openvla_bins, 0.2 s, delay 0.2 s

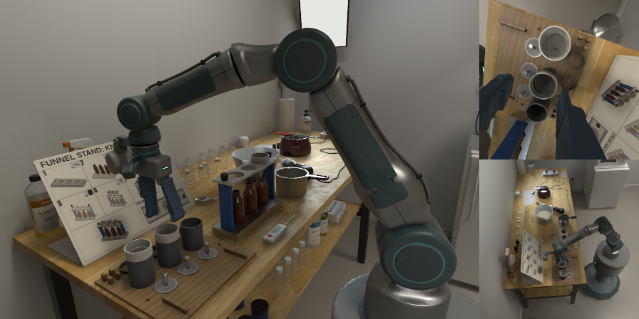R -212 129 780, 4 95 30, -83 -13 54, 74. Base. Camera 484, -4 -96 -29

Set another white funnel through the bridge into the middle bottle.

128 128 128 128 128 128 210 128 128 128
